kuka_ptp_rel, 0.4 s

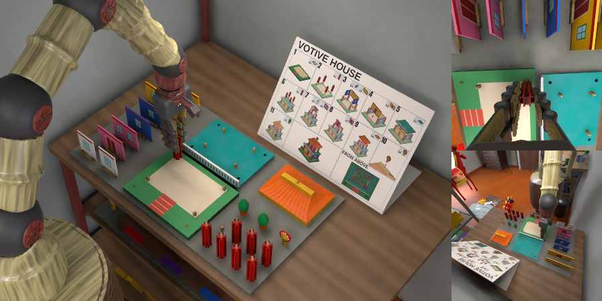R joints -11 26 33 89 0 31 -76, 593 106 94, 1 0 -100, 100 -6 1, 22. Torso joints 253. Base. Camera -306 -777 1461, 52 41 -75, 62 -78 0

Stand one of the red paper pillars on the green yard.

PTP_REL {A1 -0.02, A2 0.03, A3 -0.01, A4 -0.03, A5 -0.04, A6 0.00, A7 0.05}
GRIP(32.7)
